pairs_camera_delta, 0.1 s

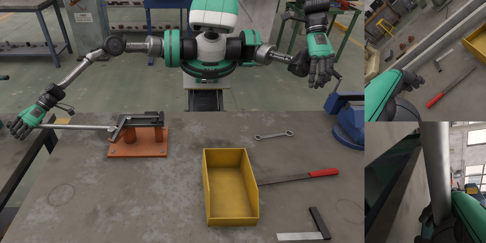R -666 58 970, -69 67 26, 8 43 -90, 21, tips 14 29 124, 21 65 125, 4 65 125, -12 65 122, -27 68 109. L 420 -156 789, 0 78 63, -2 -63 78, 96, tips 15 12 123, 21 -106 124, 4 -106 125, -13 -107 122, -28 -104 102. Camera 707, 0 -77 -64

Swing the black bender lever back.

R: position x=+7 y=+9 z=-11 rotation rx=+1.5 ry=+1.7 rz=+1.9 grip=-15 thumb thumb_x=+3 thumb_y=+9 thumb_z=-1 index index_x=+0 index_y=-1 index_z=+0 middle middle_x=+0 middle_y=+0 middle_z=+0 ring ring_x=+0 ring_y=+0 ring_z=+0 little little_x=+0 little_y=-1 little_z=+0 | L: position x=+0 y=+0 z=+0 rotation rx=+0.1 ry=-0.1 rz=+0.0
